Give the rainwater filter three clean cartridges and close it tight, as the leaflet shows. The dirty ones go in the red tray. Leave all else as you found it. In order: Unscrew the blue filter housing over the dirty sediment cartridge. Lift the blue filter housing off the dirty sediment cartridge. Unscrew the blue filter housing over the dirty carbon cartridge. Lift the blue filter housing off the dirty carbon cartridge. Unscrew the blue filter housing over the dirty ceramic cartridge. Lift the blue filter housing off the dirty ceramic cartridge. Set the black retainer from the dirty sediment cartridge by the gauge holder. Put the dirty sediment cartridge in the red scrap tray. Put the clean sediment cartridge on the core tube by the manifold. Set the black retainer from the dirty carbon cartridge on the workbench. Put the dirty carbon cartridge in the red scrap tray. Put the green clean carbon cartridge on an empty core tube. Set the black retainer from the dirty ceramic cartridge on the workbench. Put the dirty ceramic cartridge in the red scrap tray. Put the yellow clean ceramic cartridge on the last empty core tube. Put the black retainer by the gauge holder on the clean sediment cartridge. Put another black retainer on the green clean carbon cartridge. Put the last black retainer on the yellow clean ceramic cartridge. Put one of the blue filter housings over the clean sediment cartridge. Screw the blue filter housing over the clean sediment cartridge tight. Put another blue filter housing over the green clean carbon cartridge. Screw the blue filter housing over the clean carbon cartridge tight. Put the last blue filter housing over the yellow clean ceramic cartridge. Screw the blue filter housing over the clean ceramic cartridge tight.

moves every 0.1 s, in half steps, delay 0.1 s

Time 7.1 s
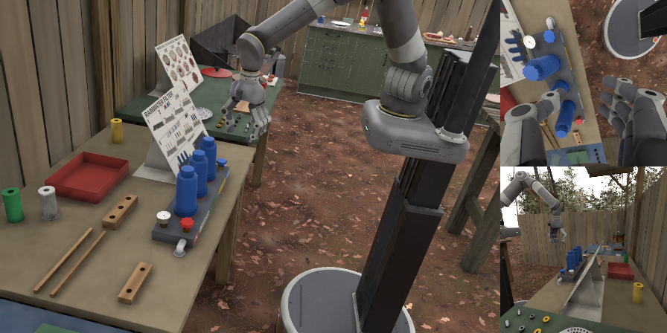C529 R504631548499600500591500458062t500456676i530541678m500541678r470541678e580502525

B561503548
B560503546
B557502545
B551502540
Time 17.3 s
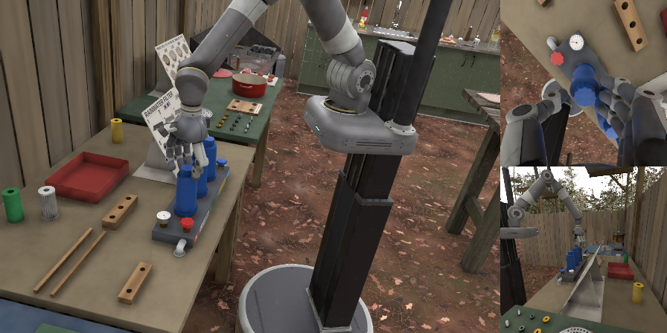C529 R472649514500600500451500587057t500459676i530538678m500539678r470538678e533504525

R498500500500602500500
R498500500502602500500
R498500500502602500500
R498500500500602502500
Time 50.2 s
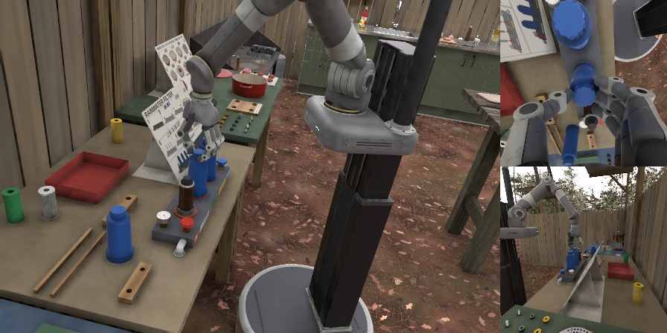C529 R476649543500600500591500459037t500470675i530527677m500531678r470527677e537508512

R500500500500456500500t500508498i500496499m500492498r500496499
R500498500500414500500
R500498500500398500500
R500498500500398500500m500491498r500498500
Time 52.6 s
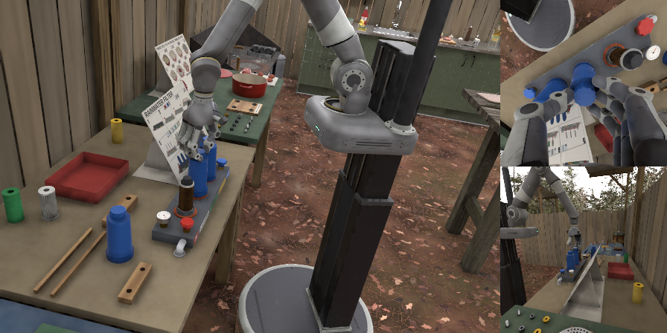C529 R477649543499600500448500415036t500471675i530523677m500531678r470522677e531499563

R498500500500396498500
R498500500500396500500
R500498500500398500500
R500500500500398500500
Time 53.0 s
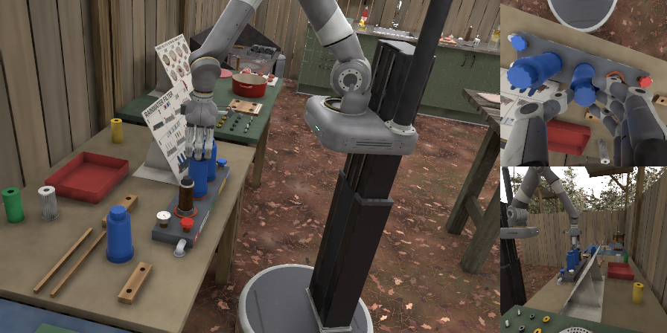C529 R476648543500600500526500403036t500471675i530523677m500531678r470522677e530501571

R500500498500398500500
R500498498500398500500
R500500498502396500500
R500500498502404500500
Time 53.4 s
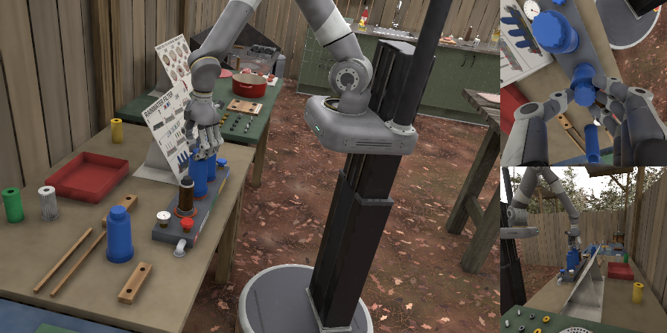C529 R476648543500600500587501452036t500471675i530523677m500531678r470522677e528503578

R500498500500442500500
R500500500500482500500
R500500500500498500500
hold
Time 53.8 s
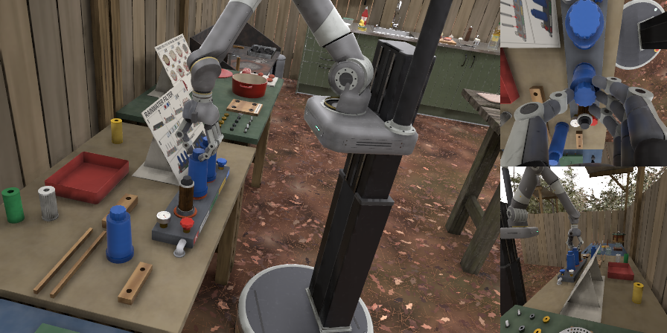C529 R476648542500600500597500476036t500471675i530523677m500531678r470522677e528504581

hold
Rt500506499i500499500m500493499
Rt500502500m500497500
Rt500499500i500501500m500501500r500501500
R500500502500508500500t500498500i500503500m500502500r500502500
R500500502500544500500t500496499i500505500m500503499r500504500
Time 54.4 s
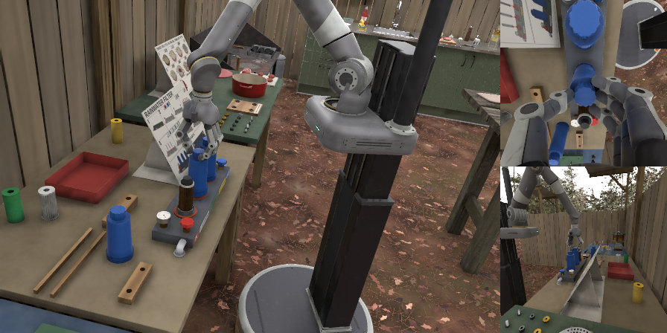C529 R476648543500600500596500473039t500470676i530523677m500533679r470522677e528504580

R502500502500584500500t500495500i500505500m500504500r500505500
R502500500500600500500t500491500i500512501m500510500r500513501
R502500500500604500500i500511501m500506500r500513501
R502500500500604500500t500494500i500509501m500502500
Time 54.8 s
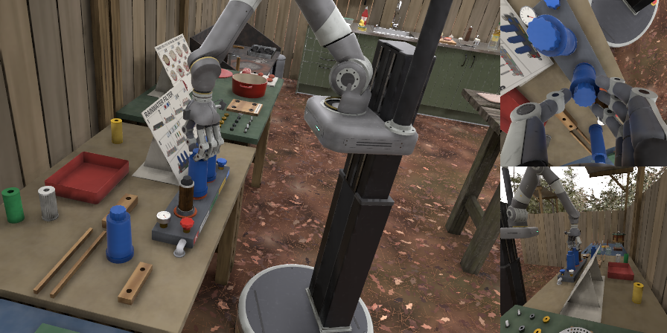C529 R476648543500600500545500411055t500462675i530535677m500541678r470535677e529502574

R502498502500602500500i500505501
R502498500500602500500
R502500500500602500500
R500500500500602500500
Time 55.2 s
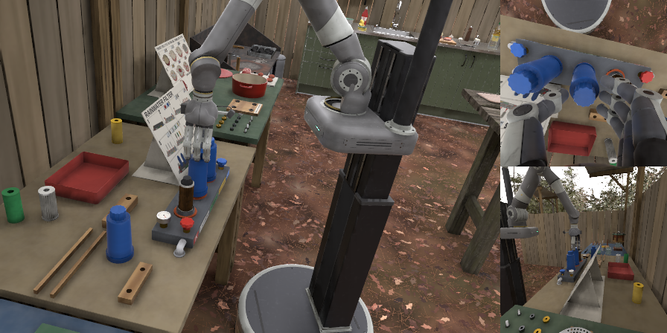C529 R477648543500600500468500405055t500460675i530538678m500539678r470538678e530499566

R502500500500604500500
R502500498500602500500e506496471
R502500498500602500500
R502500500500602500500
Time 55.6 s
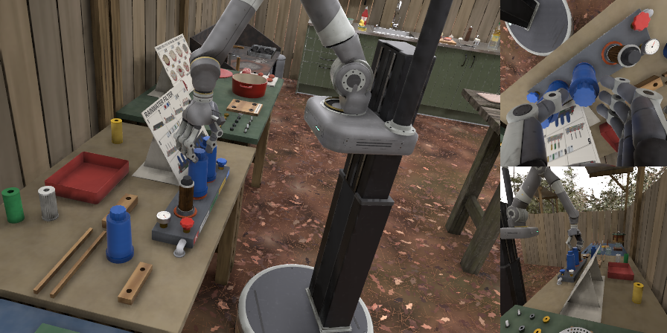C529 R477648543500600500414500450055t500460675i530538678m500539678r470538678e531498559

R502498498500602500500
R500498498500602500500
R500500498500602500500
R500500498500602500500
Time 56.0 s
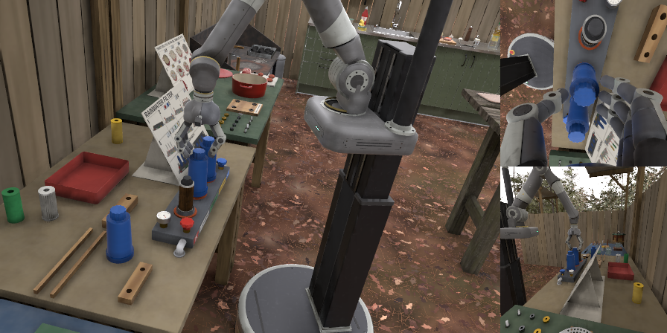C529 R477648542500600500407500537055t500460675i530538678m500539678r470538678e533498551

R500500498502602500500
R500500498502602500500
R498500498500602502500
R498500500500602502500
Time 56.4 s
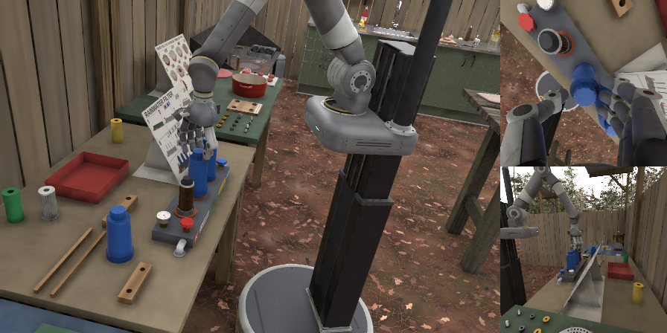C529 R477648542500600500453500588055t500460675i530538678m500539678r470538678e534498542

R500500500500602500500
R498500500500602500500
R498500500500602500500
R498500500500602500500
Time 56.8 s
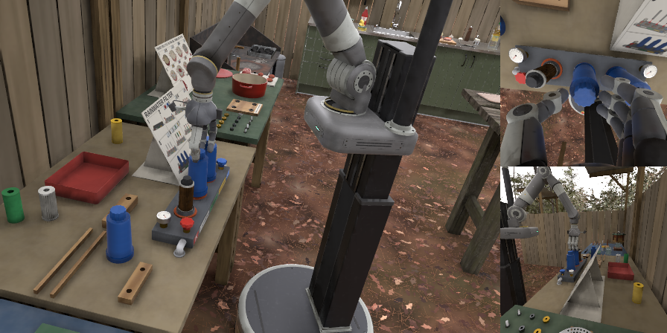C529 R476648542500600500531500595055t500460675i530538678m500539678r470538678e535500534

R498500500500602500500e505508463
R500500502502602500500
R498502502502602500500
R498500500500602502500
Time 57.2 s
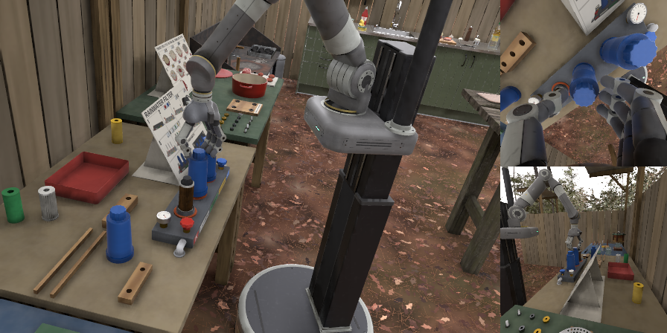C529 R476648542500600500590500543055t500460675i530538678m500539678r470538678e536503524

R500500502500602502500
R502500502500602500500
R500500502500594500500e504520459
R498500502500558500500
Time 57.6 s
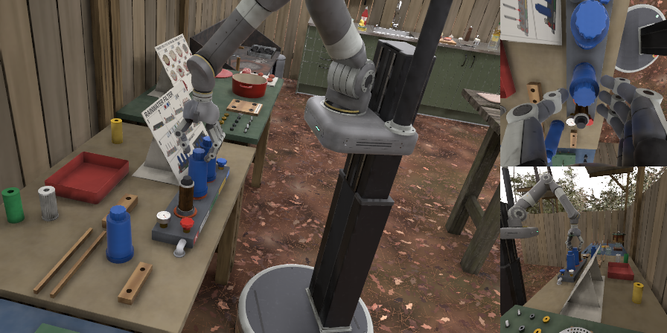C529 R476648542499600500592500462055t500460675i530538678m500539678r470538678e537507514

R500500502
hold
hold
hold
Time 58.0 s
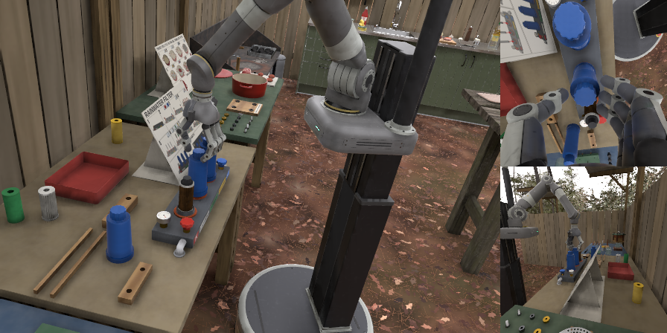C529 R476648543500600500591500459055t500460675i530538678m500539678r470538678e537507513

hold
Rt500508501i500491500m500491500r500492501
Rt500511501i500488500m500488500r500489501
Rt500511500i500488500m500488500r500489500
Rt500512500i500489500m500492500r500488500
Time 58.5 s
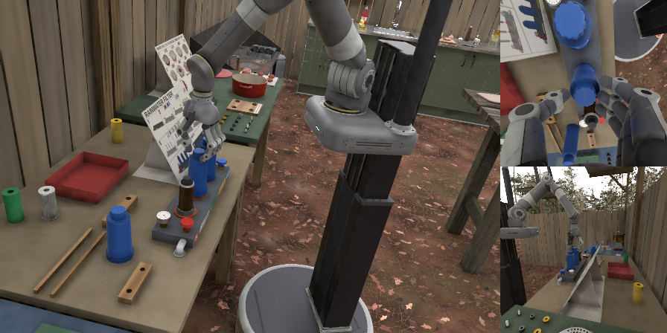C529 R476648543500600500591500460042t500467676i530530678m500532679r470531679e537507513

Rt500501499i500501499m500499499r500501499
Rt500503498i500502499m500497498r500501499
Rt500505497i500502499m500494498r500501499
Ri500499499
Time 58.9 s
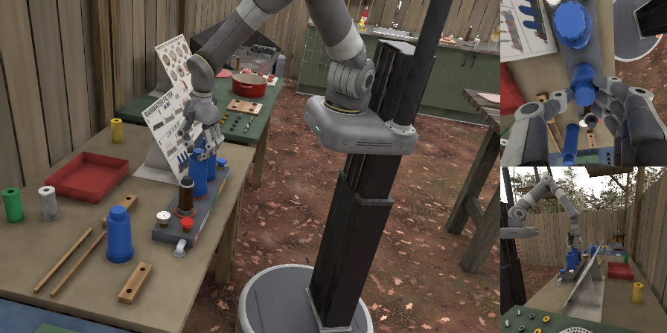C529 R476648543500600500592500460038t500470676i530527677m500532678r470527677e537507513

R500500500500476500500t500508498i500496499m500491498r500496499
R500500500500434500500
R500498498500406500500
R500498498500398500500
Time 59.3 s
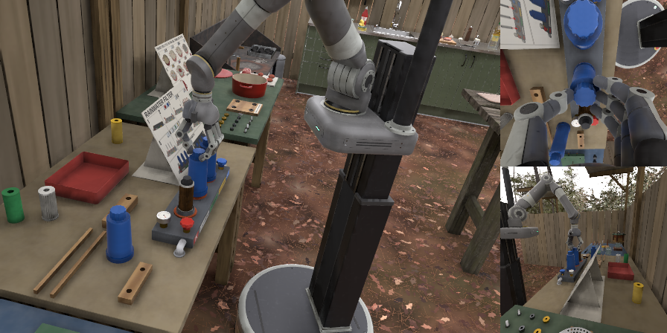C529 R476648542500600500600500492036t500472675i530524677m500531678r470524677e536505519

R502498498500396500500i500499500m500491498
R502498500500396500500m500490498r500499500
R502498500500398500500
R502498500500398500500
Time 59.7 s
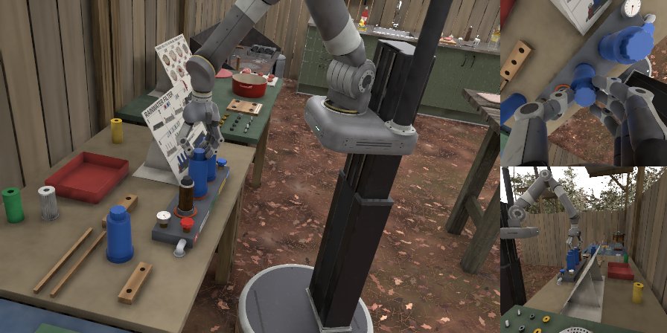C529 R476648542500600500574500567036t500472675i530523676m500531678r470523676e535501528

R502498500500398500500
R502498500500396500500
R502498500500396500500
R502498502498398500500
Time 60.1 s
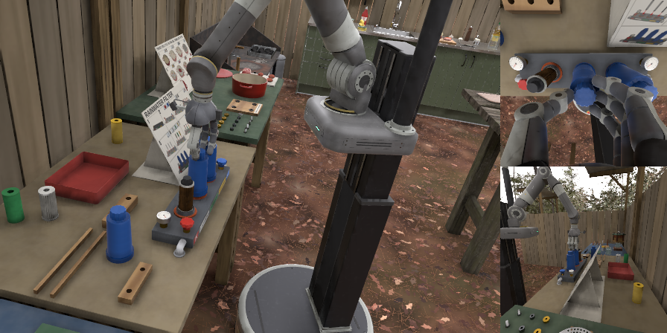C529 R477648542500600501503499600036t500472675i530523676m500531678r470522676e535499537

R500498502498398500500
R500498502500398500500e496494545
R500498502500398500500
R500498502500396498500
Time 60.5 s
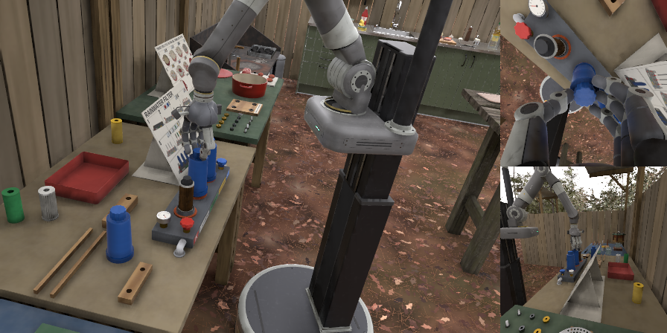C529 R477648542499600500430499572036t500471675i530523676m500531679r470522676e534498546

R500498502500396498500
R500498502500398500500
R500498502500398500500
R498498502500396500500
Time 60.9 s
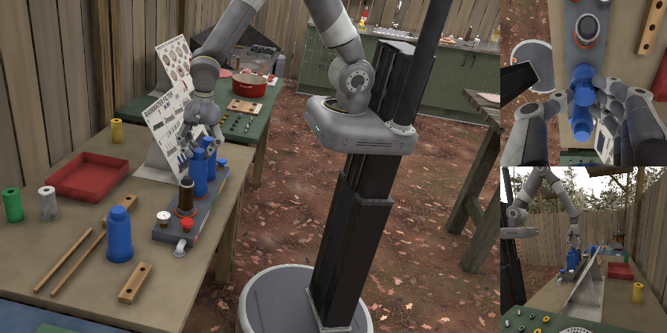C529 R477648543499600501400499499036t500471675i530523676m500531679r470522676e533497554

R498498500500398498500
R498496500500398498500
R498498500500396500500
R498498500500396500500
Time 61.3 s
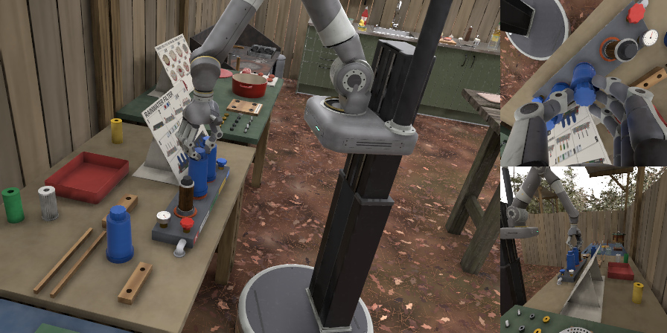C529 R477648543500600500432500427036t500471675i530523676m500531679r470522676e532498562

R498496500500398500500
R498498500500398498500
R498498500500396498500
R500496500500398500500
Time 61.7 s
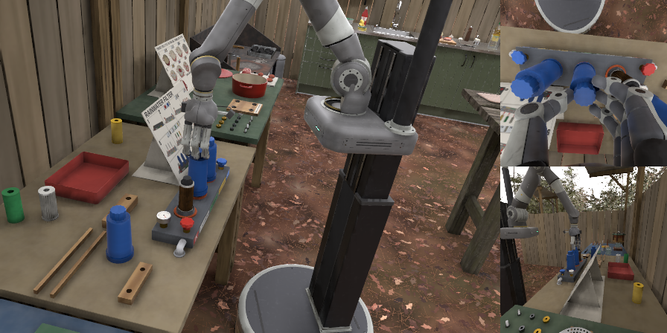C529 R476648543500600500506500400036t500471675i530523676m500531679r470522676e530500570

R500496500500398500500
R500498498500396500500
R500498498500396500500
R500496498500398500500
